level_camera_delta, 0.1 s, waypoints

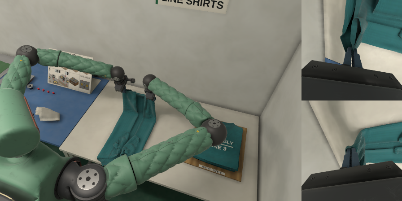R 15 1056 1052, 10 96 28, -32 30 -90, 3. L -184 1055 1125, 10 96 27, -33 29 -90, 5. Base. Camera 2059, 0 72 70, 100 0 0

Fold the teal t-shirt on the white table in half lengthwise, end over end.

R494488483502500500497 L494488483502500500499 B500500500
